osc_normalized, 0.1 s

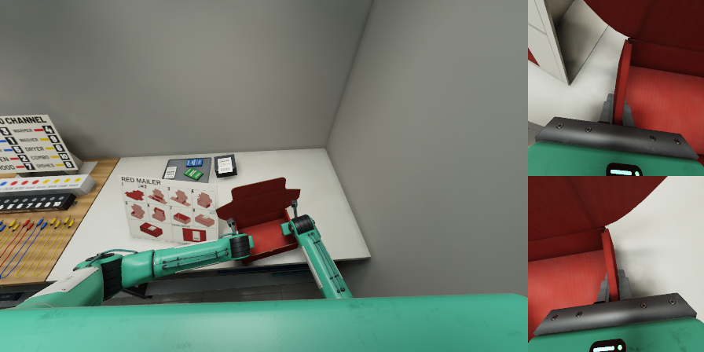R 523 -130 23, 43 9 -90, 25 -97 3, 10. L 449 99 22, 41 11 -91, 23 -97 -2, 10. Base. Head -2 49. Camera 122 -1 853, 65 -2 -76, -3 -100 0

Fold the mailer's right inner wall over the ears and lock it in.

[0.005, 0.000, 0.009, -0.003, 0.001, -0.010, 0.59, -0.001, 0.000, 0.005, -0.003, -0.004, -0.002, 0.60, 0.000, 0.000, 0.000, 0.000, 0.000]
